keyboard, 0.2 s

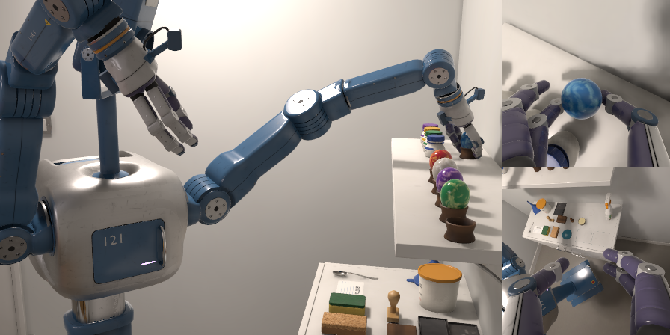R -100 133 812, 54 81 24, 7 24 -97, 48, tips 0 -33 146, 12 32 147, -12 32 147. L 534 268 1359, 48 84 27, 24 17 -96, 50, tips 0 25 146, 12 -59 146, -12 -24 149. Camera 1582, 0 22 97, 100 1 0

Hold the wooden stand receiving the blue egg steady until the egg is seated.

L> z2 thumb 0 2 0 index 0 -4 0 middle 0 -7 1
